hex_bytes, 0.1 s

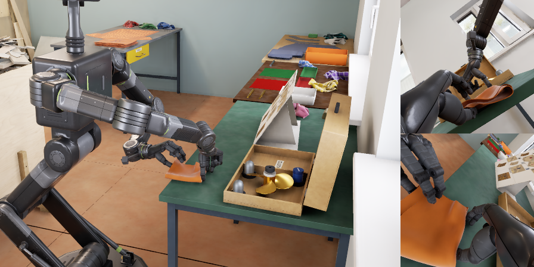R 37 740 1515, 0 100 1, 32 -1 95, 60, tips 15 10 124, 24 84 125, 6 84 125, -10 40 66, -21 39 60. L -67 724 1565, 79 47 -39, -42 88 21, 27, tips 15 -25 125, 23 -66 126, 6 -67 125, -10 -40 66, -21 -39 60. Base. Camera 1556, 1 36 93, 100 -2 0

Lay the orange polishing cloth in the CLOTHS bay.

80080080080080080060A8008008008008008008008008008008008008008008007FF7FB813800800800D008007E77FA80080C7FA800813800800800800800800800800800800
